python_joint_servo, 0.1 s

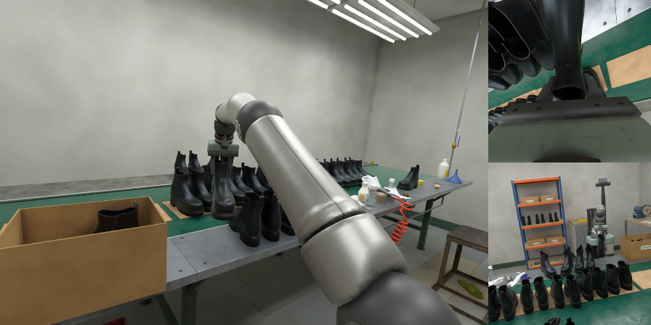R joints 7 53 -23 41 17 72 1, 757 -201 252, 25 -11 -96, 39 92 0, 54. Torso joints 513. Base. Camera -43 270 451, 80 -58 -17, -57 -82 6
arm.servo_j([0.121, 0.925, -0.395, 0.723, 0.305, 1.255, 0.018])
arm.gripper.move(0.054)
torso.move(0.513)
base.move(0.000, 0.000, 0.000)

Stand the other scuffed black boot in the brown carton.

arm.servo_j([0.097, 0.849, -0.438, 0.724, 0.318, 1.334, 0.013])
arm.gripper.move(0.047)
